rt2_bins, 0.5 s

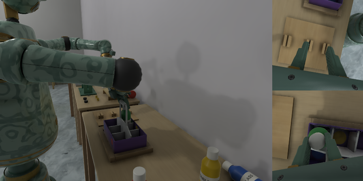R 460 8 150, 36 14 -92, 34 -94 0, 30. L 438 235 245, -1 -41 -91, -100 0 1, 36. Base. Camera 213 -737 438, 37 89 -26, 93 -38 1

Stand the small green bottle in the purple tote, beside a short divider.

0 128 128 125 128 128 128 154 128 128 128 128 128 128 171 128 128 128
